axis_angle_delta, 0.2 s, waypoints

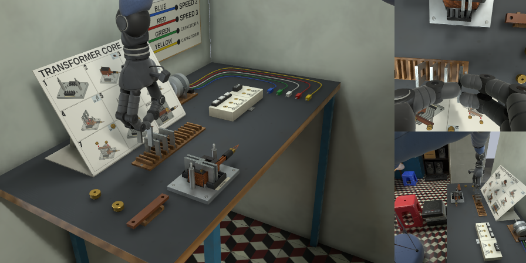R 605 -645 938, 1 1 -100, 84 54 1, 0, tips 0 -12 159, 15 10 160, -15 10 160. Camera 834 262 1390, -34 -82 -46, -92 40 -5

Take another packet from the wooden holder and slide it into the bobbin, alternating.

position: -2.2 3.1 2.6; rotation: -0.04 0.99 0.15 0.4; thumb: 0.0 0.6 -0.4; index: 0.0 -0.5 -0.3; middle: 0.0 -0.4 -0.3
